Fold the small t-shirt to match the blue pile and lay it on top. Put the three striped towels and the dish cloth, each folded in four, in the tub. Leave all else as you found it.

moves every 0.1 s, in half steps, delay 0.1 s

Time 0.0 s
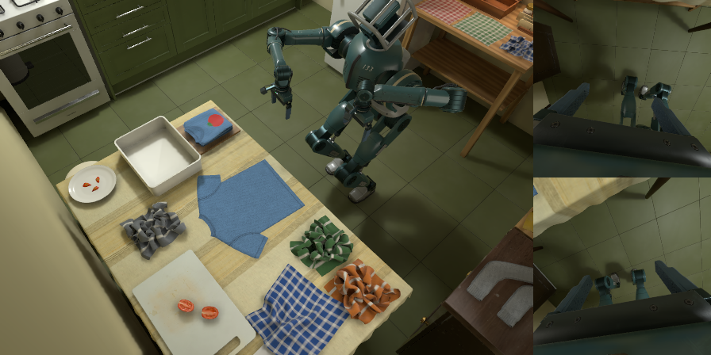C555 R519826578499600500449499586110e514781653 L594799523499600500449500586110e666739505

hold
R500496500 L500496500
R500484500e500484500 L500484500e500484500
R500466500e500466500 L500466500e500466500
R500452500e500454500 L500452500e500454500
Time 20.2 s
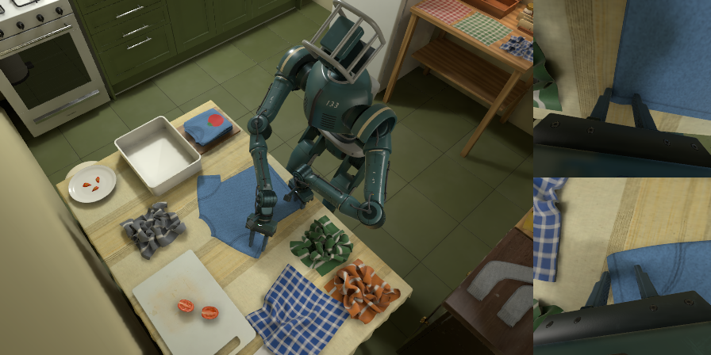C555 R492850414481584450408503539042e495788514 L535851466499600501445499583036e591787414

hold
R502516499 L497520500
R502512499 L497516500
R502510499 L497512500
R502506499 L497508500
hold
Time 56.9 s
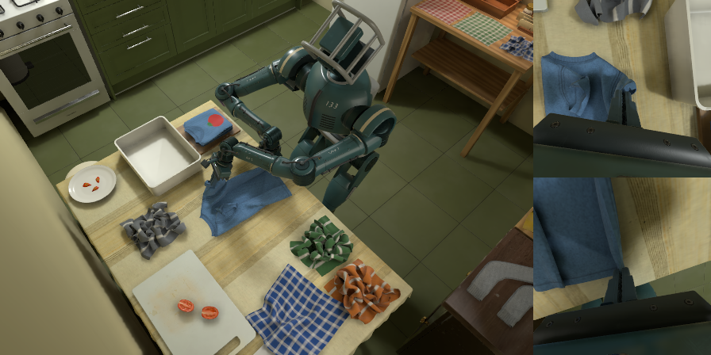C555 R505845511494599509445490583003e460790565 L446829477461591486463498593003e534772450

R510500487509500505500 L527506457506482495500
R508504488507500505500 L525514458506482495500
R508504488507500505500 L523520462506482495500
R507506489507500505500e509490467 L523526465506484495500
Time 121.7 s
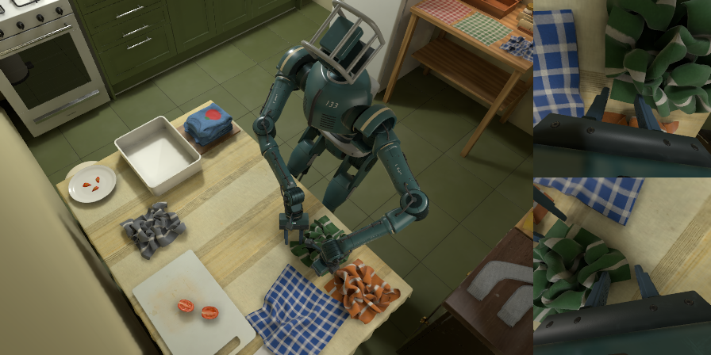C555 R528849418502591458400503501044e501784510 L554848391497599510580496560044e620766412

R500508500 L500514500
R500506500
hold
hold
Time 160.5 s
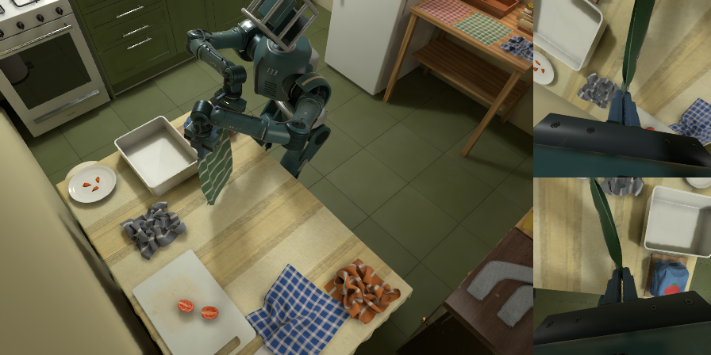C555 R463770502476596485414487549005e436731573 L444769466485599501587514453003e524735459

hold
hold
hold
hold
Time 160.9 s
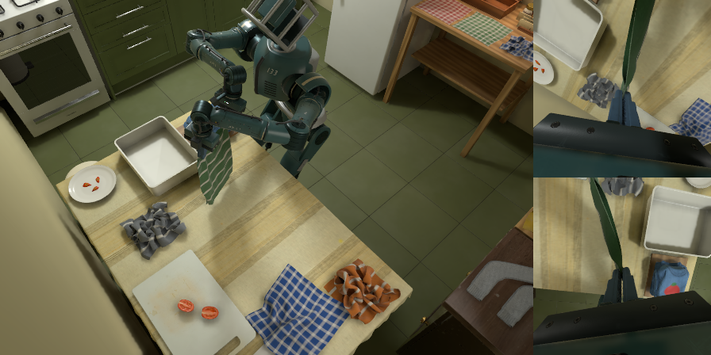C555 R463770502476596485414487549005e436731573 L444769466485599501587514453003e524735459

hold
hold
hold
hold
hold
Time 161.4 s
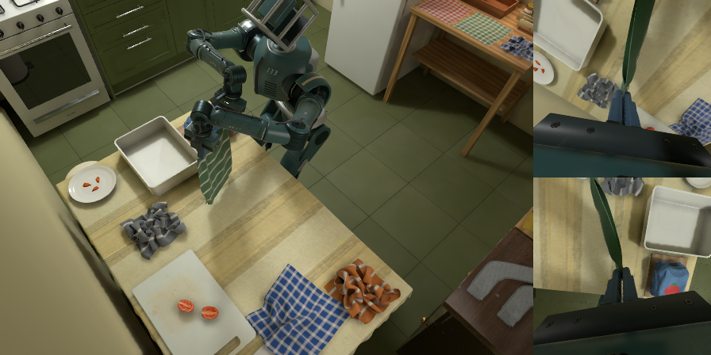C555 R463770502476596485414487549005e436731573 L444769466485599501587514453003e524735459

hold
hold
hold
hold
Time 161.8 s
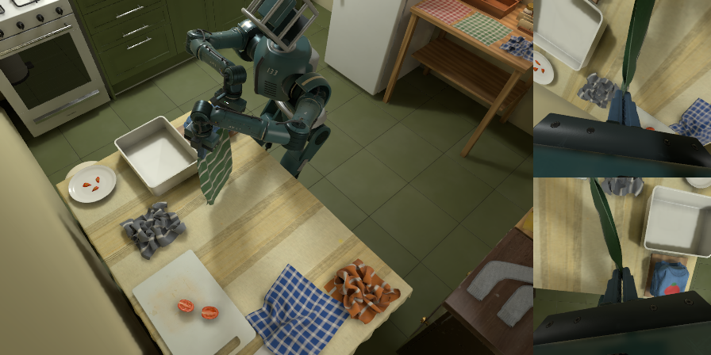C555 R463770502476596485414487549005e436731573 L444769466485599501587514453003e524735459

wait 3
R491490508504494502500 L496490501501494502500
R479476515505488503500 L494476508504486502500
R467464523505484503500e489470530 L492462515505480503500
R459458529507480505500e486464540 L491458520507476505500
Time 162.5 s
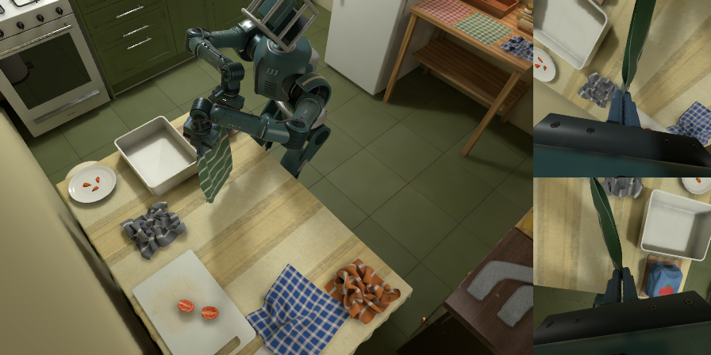C555 R460767504476596486412485544005e435730574 L443765468484599502590516459003e524734459

R453462531507476505500e479476541 L488462526508474506500
R448470535505474506500 L486470530508474506500
R444478536505474506500 L483480533508472506500
R444484539504474507500 L481486537507472505500
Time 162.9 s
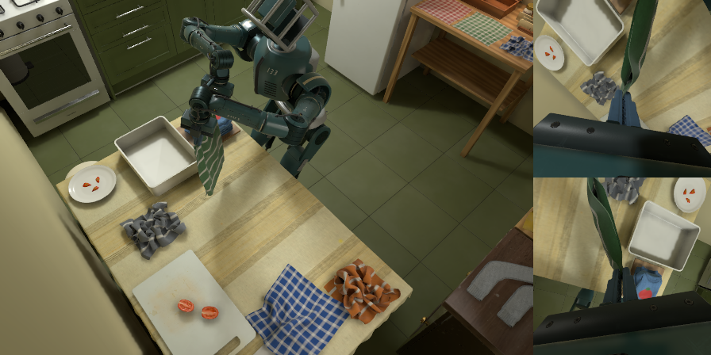C555 R451760510475596485406480529005e431724583 L441758472480598505594521474003e522731461

R444490539502476506500 L479490538505474506500
R442492540502476506500 L478492539505474506500
R442494540502476506500 L478492539505474506500
R447494539501476504500 L478492539504476505500e486484514
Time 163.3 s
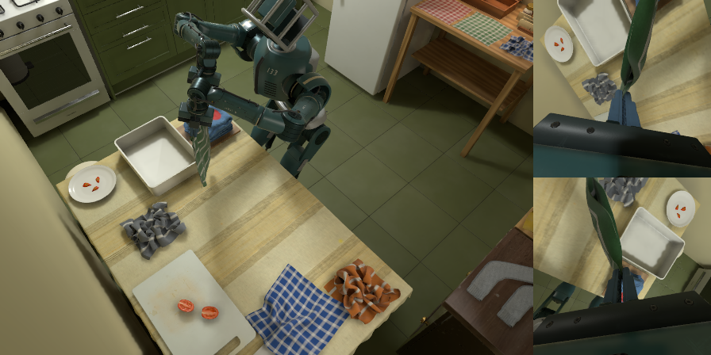C555 R438757519474595482404475509005e423726593 L436756482474596505597526497003e520729463

R445494540501476504500e472508557 L476494540504476505500e486482517
R445496540502476506500 L476496540504476505500
R442496540502476506500 L475496542505474506500
R444498539503478503500 L474498540505476506500
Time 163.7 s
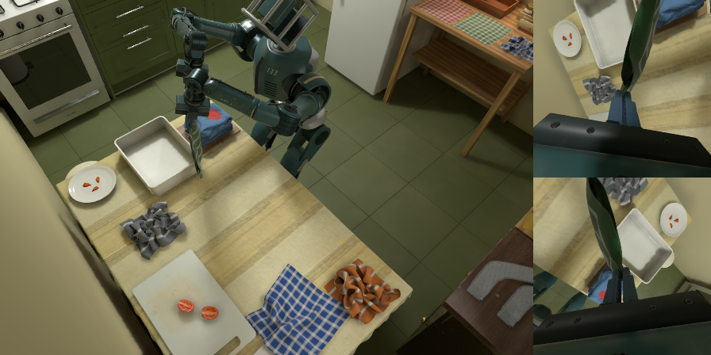C555 R426756528474594478405471492005e416728605 L432754490470595503594529515003e517726466

R444498539503478503500 L472498541504476505500
R443500537501480504500 L471500543502478506500
R443500537499482506500 L469500544502480506500e473482527
R443502537501482504500 L469502547501482504500
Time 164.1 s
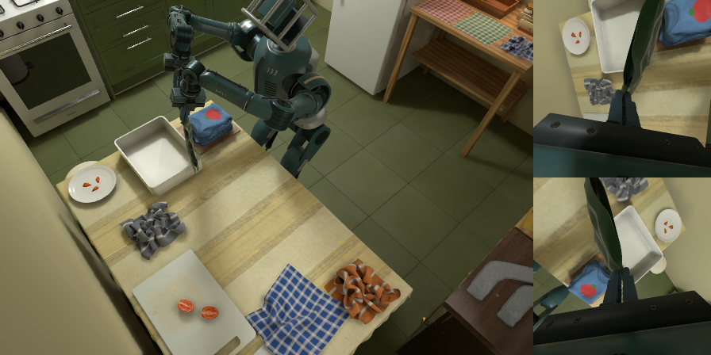C555 R414755536475594475408469477005e412733616 L426754499466594500589532532003e512723470

R443502537501484504500 L467502548501482504500
R443504535500486503500e494514546 L466502547501484504500
R443504535500484503500 L466504547501484504500
R441504536500484503500 L464504548501484504500
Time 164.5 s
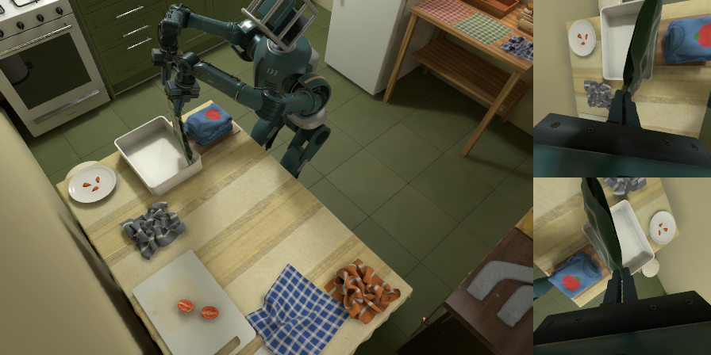C555 R402756544476593472412467466005e410737626 L419755510464593497584534543003e505720477

R441508536500484503500 L464506551501482504500
R442510533501482504500 L464510548501480504500e467488545
R446514532499478506500 L467514545501478507500
R455520527499476506500 L472518539501476507500
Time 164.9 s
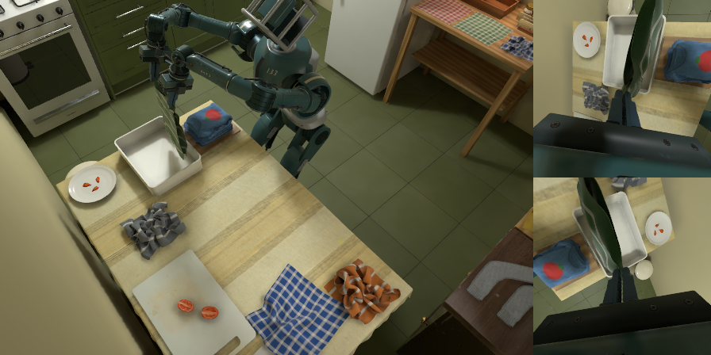C555 R389758552477592469418465455005e409741634 L411757520462592493576535555003e497719486

R472536516501482504500 L482536523501482504500
R489550506500490503500 L492552506500490503500
R500556500 L500556500501496502500
R502550499 L502550499
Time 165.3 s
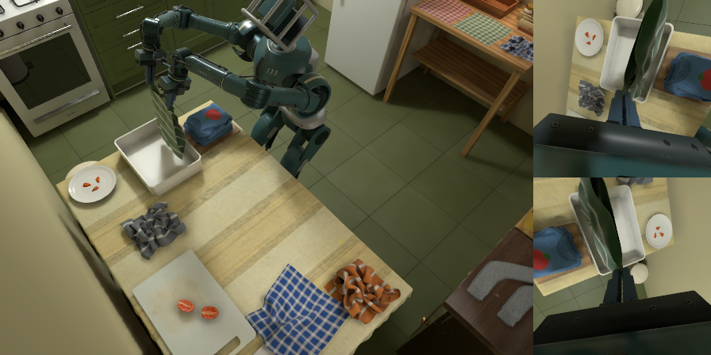C555 R384766555479592466425463446005e409747639 L408765525460591489568537563003e493720490

R502538499 L500538500e496508495
R500528500 L500528500
L501514502
R500504500
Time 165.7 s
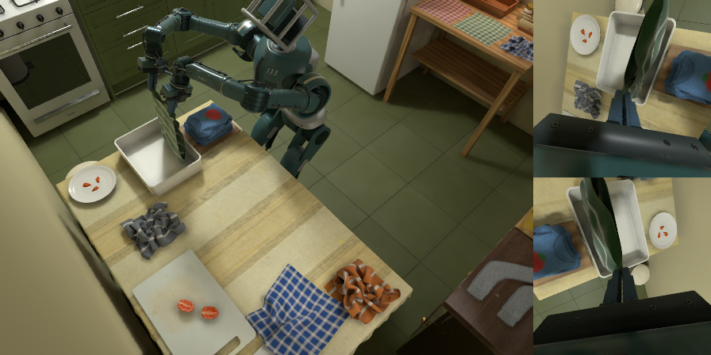C555 R384774554479592466425463446005e409751642 L408772525460591489568537563003e492722488

R500500500
hold
hold
hold
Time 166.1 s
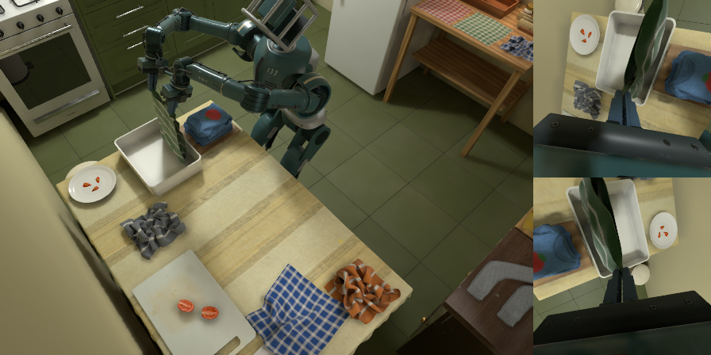C555 R384774555479592466425463446005e409751642 L408773525460591489568537563003e492722488

hold
hold
hold
hold
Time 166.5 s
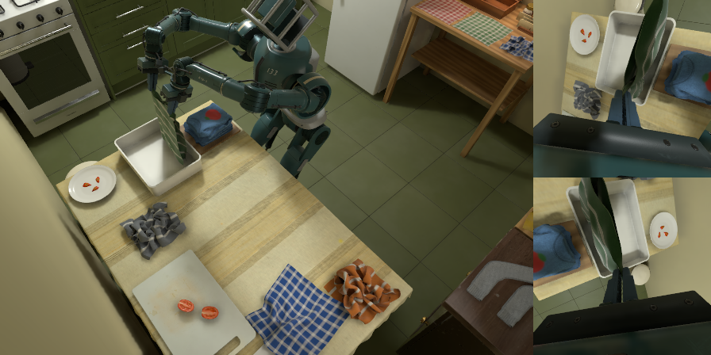C555 R384774555479592466425463446005e409751642 L408773525460591489568537563003e492722488

hold
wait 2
R500512500 L500512500
R499526498 L499526498
R496538498 L497538497
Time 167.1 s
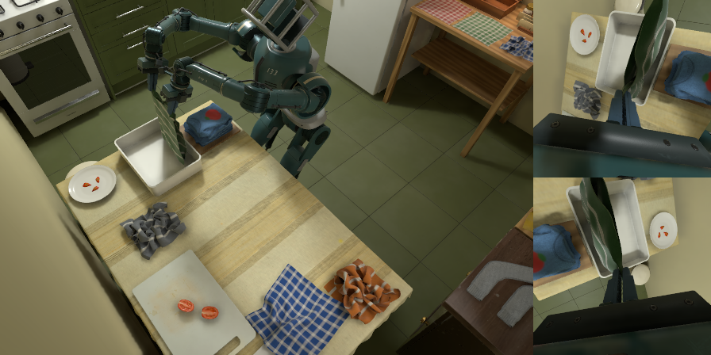C555 R384775555479592466425463446005e409751642 L408774525460591489568537563003e492723488

R493544495 L494544492498498501500
R484540487498500501500 L483540486
R474532478497500503500 L474532478497500503500
R467526473497500503500 L467524473
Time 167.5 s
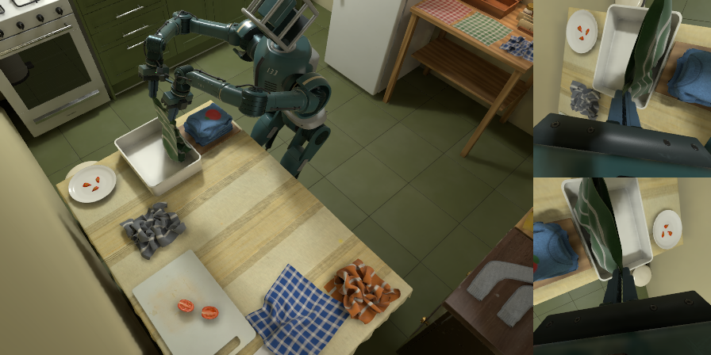C555 R383782554479592466425463446005e408755642 L407781524460591488567538564003e490727487

R466524471498500504500 L466524471497500503500e487516506
R466524471498500504500 L467524473497498503500
R468528474498500504500 L470528476498498504500
R468530474495500504500 L471530475497500505500
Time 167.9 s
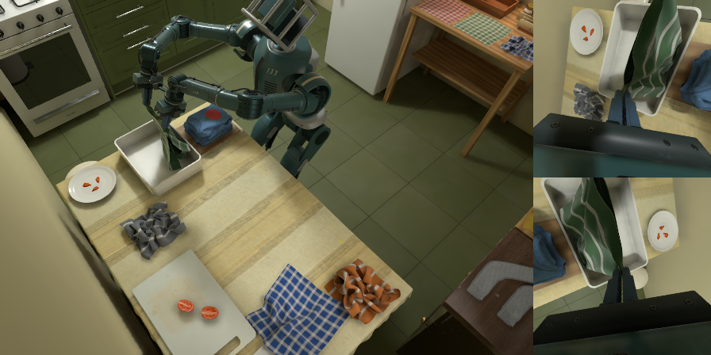C555 R375789547476591465425460447005e407758637 L399787517459590487567540563003e487731488

R470530476495500504500 L471532475497500505500
R471532475 L471532475
R472532476498502504500 L472532476497498503500
R471532477497502505500 L472532476495498504500
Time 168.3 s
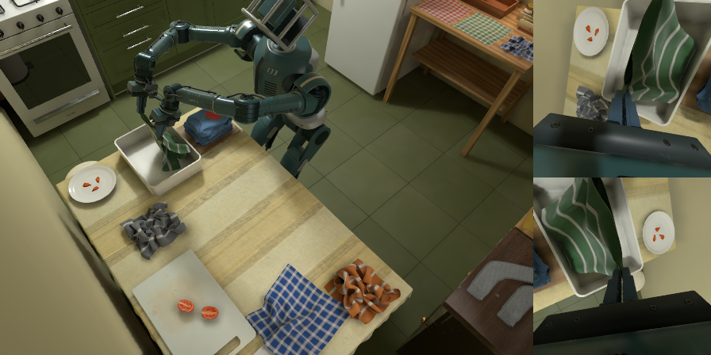C555 R369795542475589463426457448005e406761632 L392794512456589485565543563003e484736488

R471532477 L471534477
R471534477495500504500 L471532477498500504500e485524510
R472534476497500505500 L472532476497500505500e488520510
R474534478497500505500 L474532478497500505500
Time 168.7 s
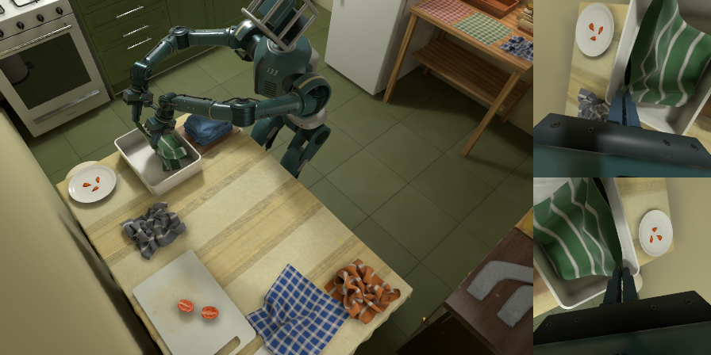C555 R362802537472588461427454449005e406764627 L386801507454587483564545562003e481742490

R472534476497500505500 L472534476497498505500
R472534476495502504500 L472536476495498504500
R472534479495502504500e502510477 L475534479495500504500
R476530481 L476528481497500505500
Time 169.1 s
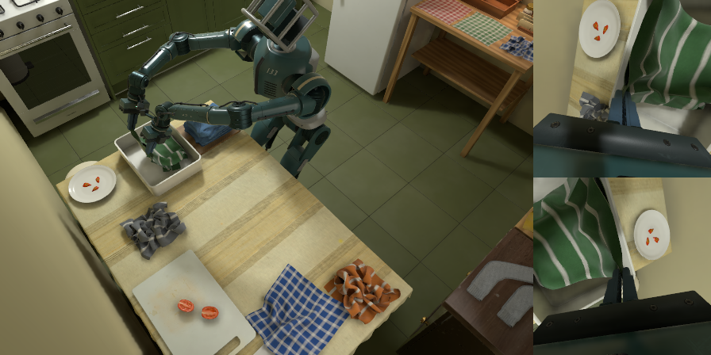C555 R357810532469586459428451451005e406768622 L380809502452585480562549562003e478748493

R482524484498500504500 L480524485
R487518487498500504500 L485520489
R489514493 L489514493497500503500
R493506495 L495506497
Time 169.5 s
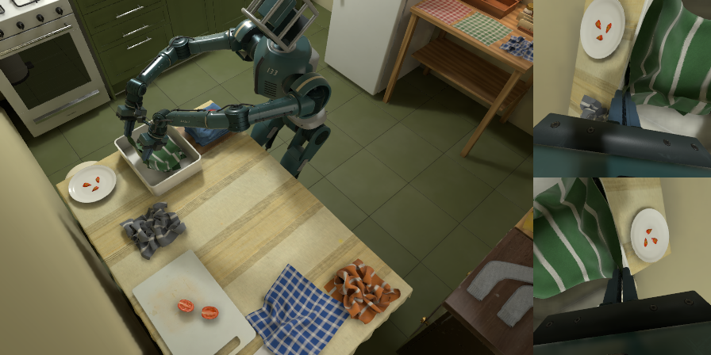C555 R352815529467584458429448452005e407770618 L376814499450584479560551561003e476754495

hold
hold
L500500500
hold
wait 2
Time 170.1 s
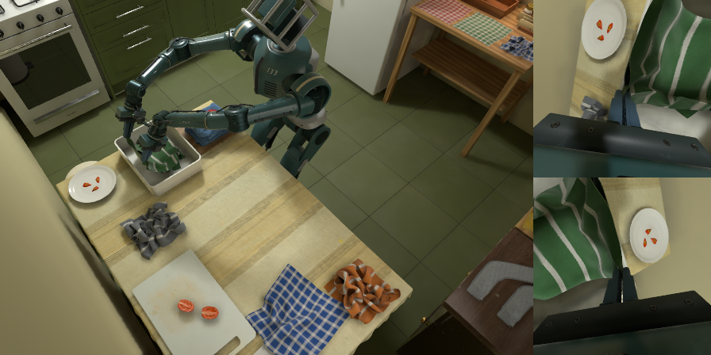C555 R351816528466584458430448452005e407770617 L375815498449583478560553560003e476755496

hold
R508488506 L508488506502500499500
R516474513502500499500 L516474513503500497500
R525458521503500497500 L524458519503500497500
R530454524503500495500 L529452523503500495500
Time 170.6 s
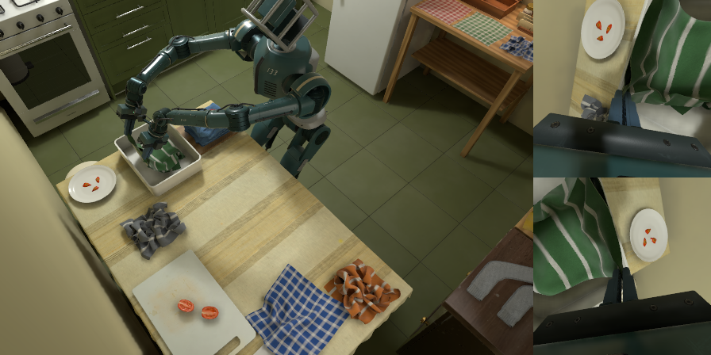C555 R354813530467585458429448452005e407769619 L377811500450584479561551561003e476752494

R532450526503498495500 L530450524503500495500e517454489
R530450527503498495500 L530450524503500495500
R532450526505500496500 L530450524505500496500
R532450526505500496500 L532450526505502496500
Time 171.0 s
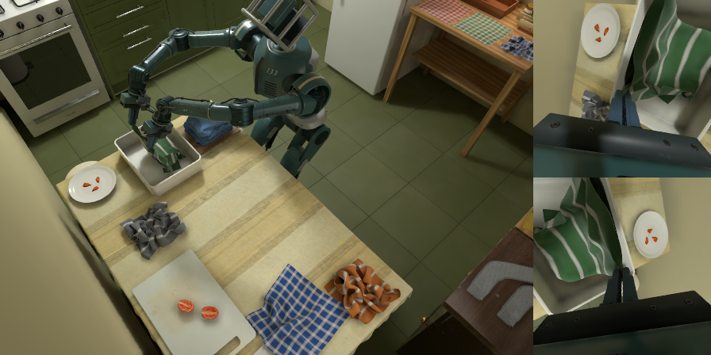C555 R360802535470587460428452450005e406765625 L384801505453586481562548562003e480743492

R532450526503498495500 L532450526503502495500
R532450526505498493500e501472517 L530450527505500493500
R529450525506498495500e502468514 L530450527505500493500
R530450524506498495500 L530450524505502493500
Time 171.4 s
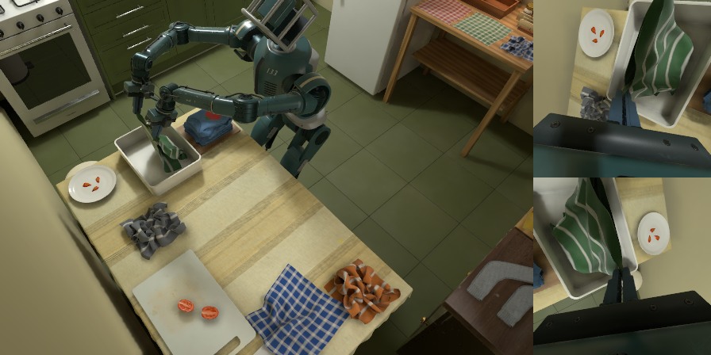C555 R367791541474589463426456448005e406760630 L391790511456588484565543563003e483736490

R532450526505498493500 L532450526506502495500
R534452529505500493500 L533454527506500495500e517466502
R536456530505500493500 L534454529505500493500
R538458531505498493500 L537458532505502493500
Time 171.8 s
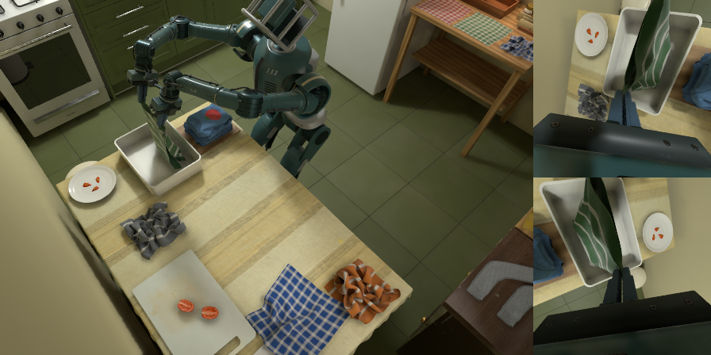C555 R374781546478591466425462446005e407755633 L398780516459591488567538564003e487730489

R540462532505498493500 L541462534505502493500
R542468535508498494500 L542466535505502493500
R537482532506498492500 L537480532506502492500
R530498524506498492500 L530498524508500491500
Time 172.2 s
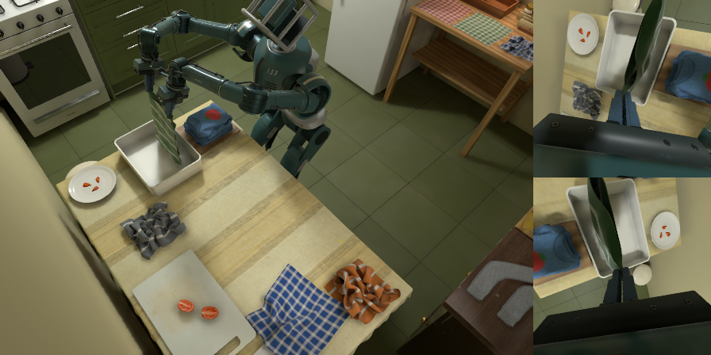C555 R383773554482593469424467444005e408751638 L407772524463593492570533563003e491724489

R518512516506498492500 L517512514506500492500
R509518508 L509518508
R503514503503500497500 L504514505502502499500
hold
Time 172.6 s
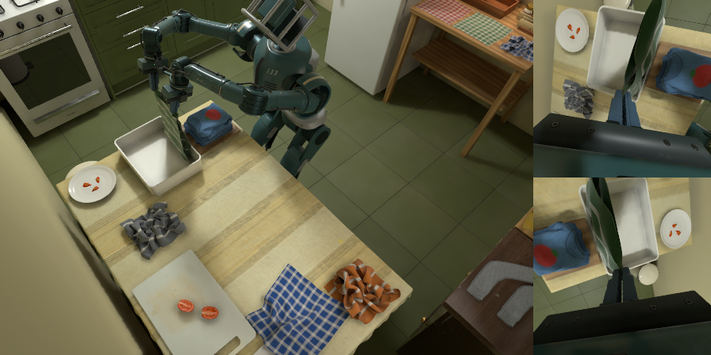C555 R386776556487595472423472442005e408752640 L410774527468594495571528564003e491725488

hold
hold
hold
hold
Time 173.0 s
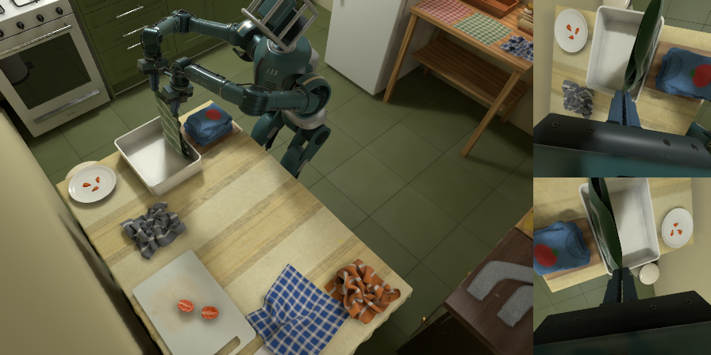C555 R386776556487595473423473442005e408752640 L410774527467594496572528564003e491725487

hold
hold
hold
hold
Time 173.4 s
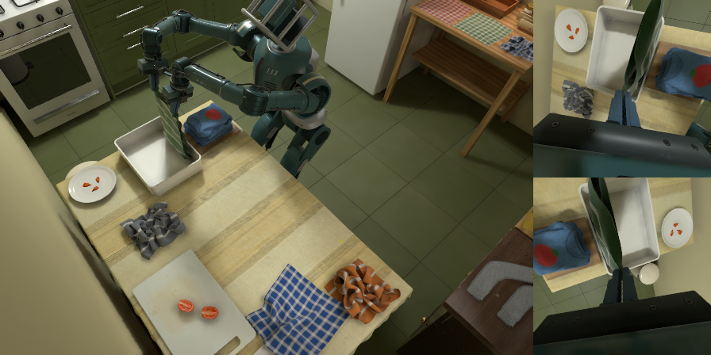C555 R386776556487595473423473442005e408752640 L410774527467594496572528564003e491725487

hold
R485506489497500503500e500496497 L484508487498498504500e498500501
R468514474494502508500 L467516473496498508500e494508499
R451524460491502510500 L453524459495498512500e492516496
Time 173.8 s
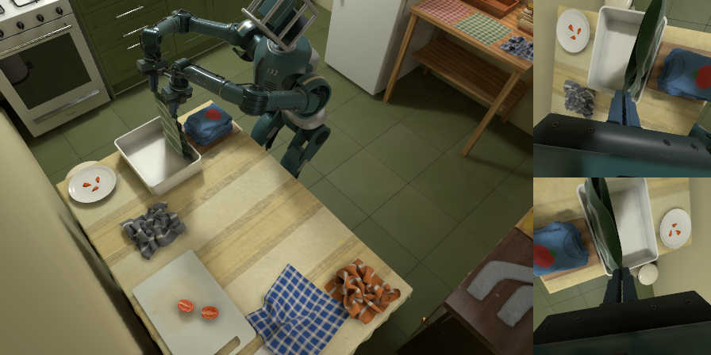C555 R384776555486595471423471443005e408752639 L408775525466594494570530564003e491725488

R445530452489502512500 L446528454494498515500e489520496
R441530451489502515500 L441530451491496518500e486522502
R441532451487502516500 L441532451490496516500e481526505
R442536452487502516500 L442534452489496515500e481528508
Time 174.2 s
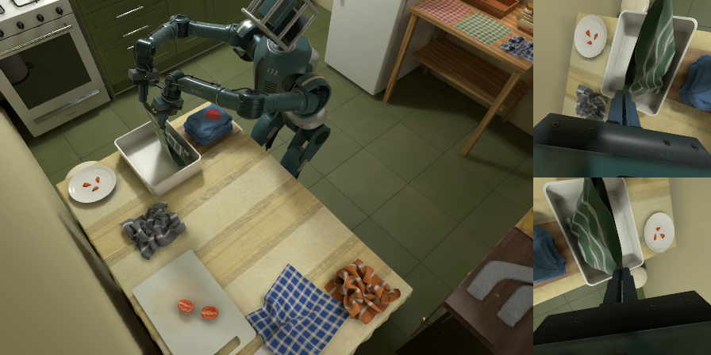C555 R373783545477591465426460446005e407754634 L396781515456589489565540564003e488729487

R443540454489504515500 L443538454489496515500e479528509
R446542457489504512500 L449544457489498512500
R449546457491502510500 L450546458491498510500
R451554460492500509500 L454552463494498508500
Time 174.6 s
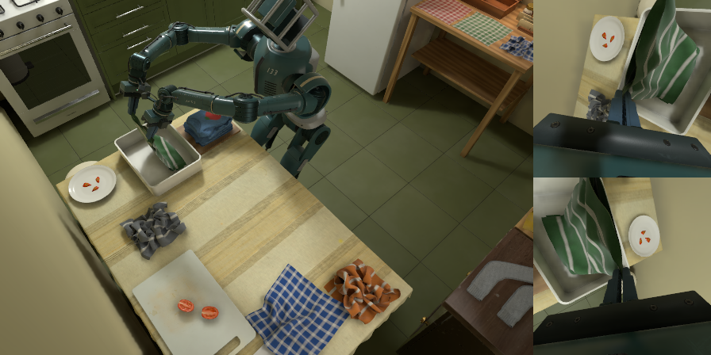C555 R361791536468585459429449452005e406759628 L385790506449584482560550562003e484736489

R456558463494502508500 L458558465494498508500
R463562471495502507500 L464564470495498507500
R470568476497502505500 L472566476497500505500
R479564484 L479562484
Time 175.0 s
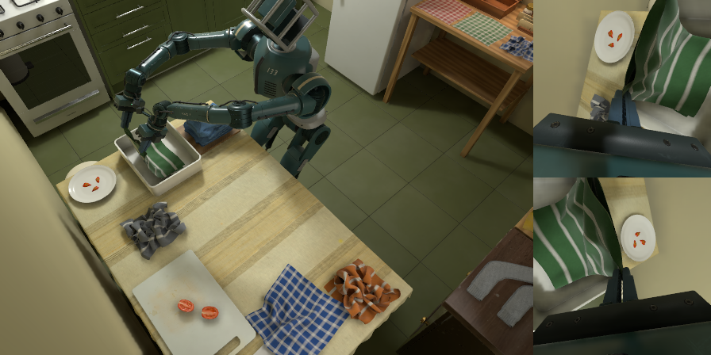C555 R353802529464582456431445454005e406765620 L377801499445581478557555561003e479746492

R485556489498500501500 L485554489498500501500e487532516
R492542494 L492542494
R497530497 L497528497
R499514498 L500516500
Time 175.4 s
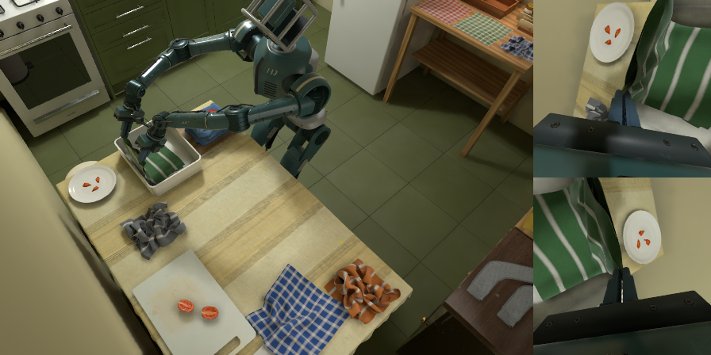C555 R349815526463581455431443455005e407771616 L373814496444580477556556561003e476754495

L500506500
hold
hold
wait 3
R501502502 L501500502
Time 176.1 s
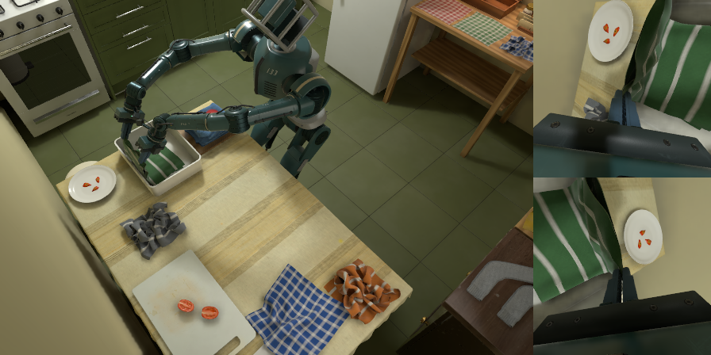C555 R349816526463581455431443454005e407772616 L373815496444580477556556561003e476755495

R509506508503500497500 L510506509502500496500
R520514517506498492500e499494514 L520514517504502489500
R530522527510498487500 L532522526507502484500
R538528531511498485500 L538528531509504482500
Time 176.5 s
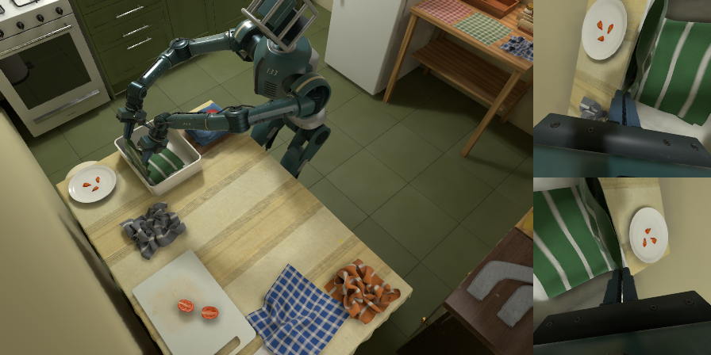C555 R351818528465583457430446453005e407772617 L375816498447582479558553561003e476755495

R540536532511498485500 L538536531508504485500
R536538530511496488500 L536540527508502488500
R532540526508498491500 L533542527507502489500
R532542526508498491500 L533542527507502489500
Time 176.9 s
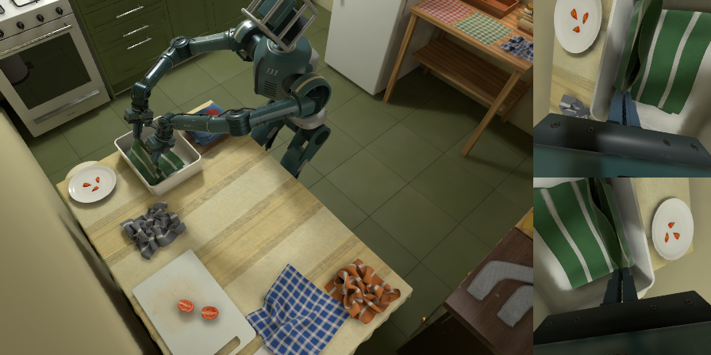C555 R360826535475590464426458447005e407773622 L384825505457589486565542563003e477756492

R532544526508498491500 L532542526508502491500e502512493
R530544524509498490500 L530544524509502490500e505514493
R530544524508498488500 L530544524509502490500e500516497
R526542522507498489500 L529544523508502491500
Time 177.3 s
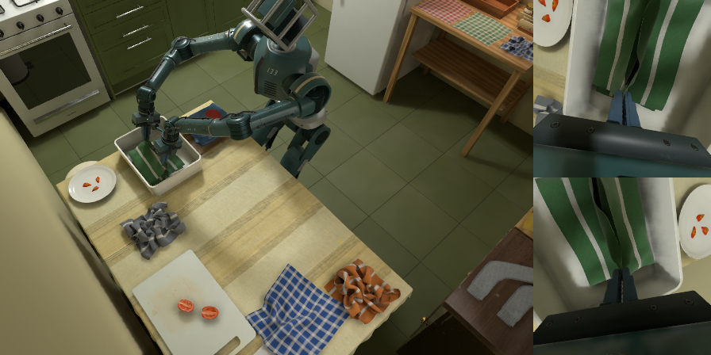C555 R366834540481593468424465445005e407776625 L389833510462592491569535564003e478759491

R525540521506498492500 L525540521506502492500
R521532516506498495500 L518532516505502493500
R516526513505500496500 L516526513503500495500
R509520508502500496500 L510518509503500497500
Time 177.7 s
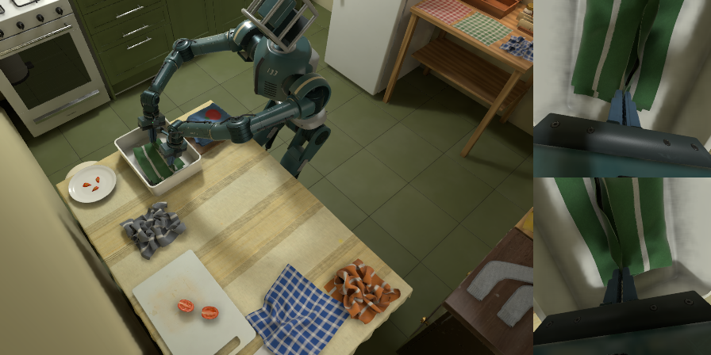C555 R372843544487595473423473442005e408780627 L395842514468595496572527564003e478763490

R504510505 L505510506
hold
L500500500
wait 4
R500500497
Re499492496
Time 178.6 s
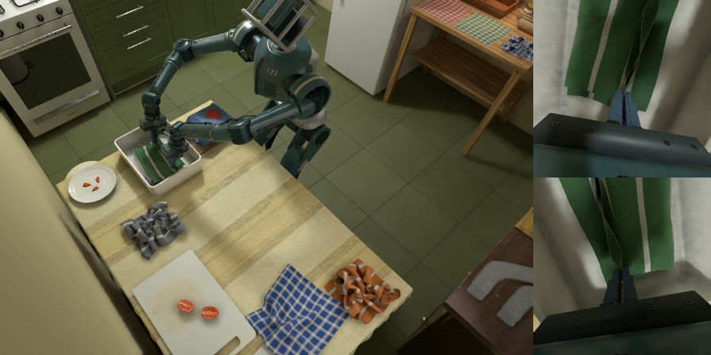C555 R372845545488596473423474442005e408781628 L396844515469595497572526565003e478765490

hold
hold
hold
hold
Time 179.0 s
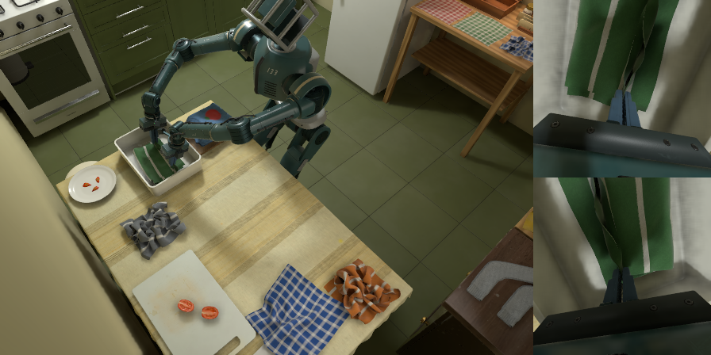C555 R372845545488596473423474442005e408780628 L396843515469595497572526565003e478764490

hold
R500500500500500500525 L500498500500500500527
hold
hold
hold
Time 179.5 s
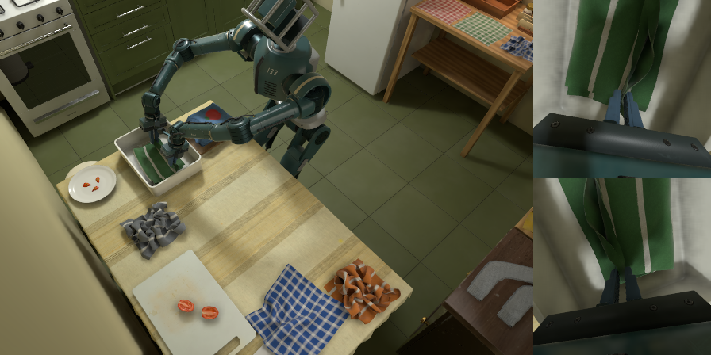C555 R372845545488596473423474442016e408780628 L396843515469595497572526565013e478764490

hold
hold
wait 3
R500494500 L500496500
R500488500 L500490500
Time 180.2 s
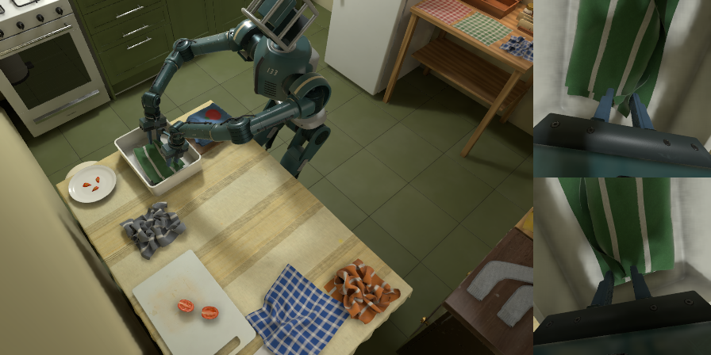C555 R372845545489596473423474442030e408780628 L396843515469595497572526565030e478764490

R498480501 L500480500
R500474500 L500474500
R500464500 L500466500
R501458502 L500458500
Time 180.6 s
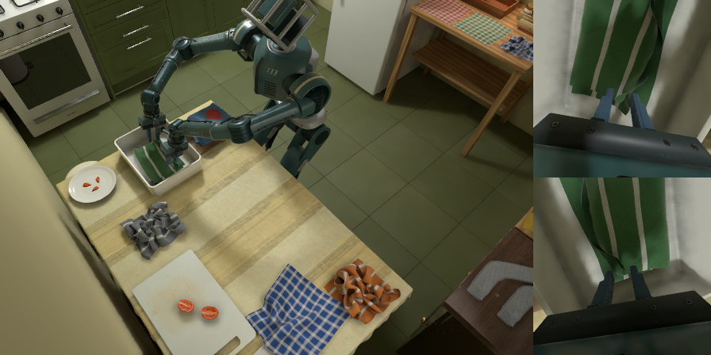C555 R372841545488596473423474442030e408778628 L396840515469595497572526564030e478762489

R500444500 L499442498
R500430500 L500428500e508456494
R500418500 L500420500e507450496
R500418500 L500420500
